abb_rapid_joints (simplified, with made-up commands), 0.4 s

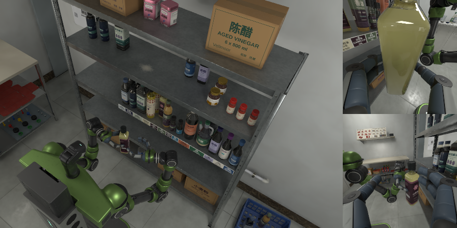R joints 18 47 126 142 -95 86, 393 -107 1122, 9 100 0, 100 -9 0, 79, tips 0 -49 145, 12 47 147, -12 48 147. L joints 7 29 137 107 -106 86, 453 38 971, 45 -86 -26, -89 -46 0, 51, tips 0 33 144, 12 -35 146, -12 -35 146. Torso joints 272. Base. Camera -318 -715 2442, 59 32 -74, 55 -83 8
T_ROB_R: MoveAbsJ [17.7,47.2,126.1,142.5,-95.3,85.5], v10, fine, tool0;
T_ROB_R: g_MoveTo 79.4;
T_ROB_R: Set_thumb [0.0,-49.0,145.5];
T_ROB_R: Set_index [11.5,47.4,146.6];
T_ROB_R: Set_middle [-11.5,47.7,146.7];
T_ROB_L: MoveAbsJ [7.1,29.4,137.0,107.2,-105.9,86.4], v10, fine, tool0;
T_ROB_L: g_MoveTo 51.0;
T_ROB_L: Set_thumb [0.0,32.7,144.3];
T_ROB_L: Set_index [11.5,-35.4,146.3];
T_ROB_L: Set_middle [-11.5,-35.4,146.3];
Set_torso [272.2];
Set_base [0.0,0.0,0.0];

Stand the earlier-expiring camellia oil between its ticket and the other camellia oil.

T_ROB_R: MoveAbsJ [15.0,47.1,125.7,146.2,-95.9,85.7], v50, fine, tool0;
T_ROB_R: Set_thumb [0.0,-48.8,145.5];
T_ROB_R: Set_index [11.5,47.7,146.6];
T_ROB_R: Set_middle [-11.5,47.6,146.6];
T_ROB_L: MoveAbsJ [3.2,41.9,131.1,124.9,-105.3,93.9], v200, fine, tool0;
T_ROB_L: g_MoveTo 36.1;
T_ROB_L: Set_thumb [0.0,-4.7,128.6];
T_ROB_L: Set_index [11.5,-1.6,136.3];
T_ROB_L: Set_middle [-11.5,-1.5,135.3];
Set_base [0.1,0.1,0.0];
